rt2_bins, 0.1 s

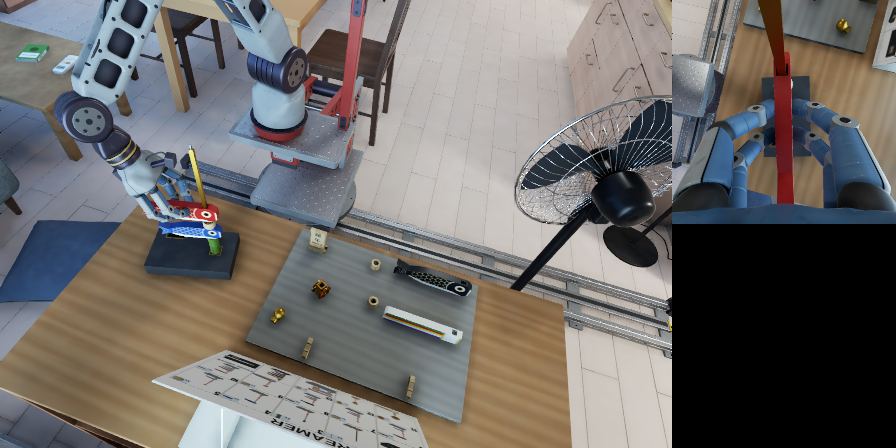R 796 -27 186, -13 42 -90, 97 25 -2, 12, tips 19 -14 145, 18 14 145, -18 14 145, -18 -14 145. Base. Camera 1245 404 854, -62 -12 -78, -30 95 9

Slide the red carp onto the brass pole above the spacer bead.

0 128 128 127 128 128 128 255 128 128 128 128 128 128 128 128 128 128 128 128 128 128 128
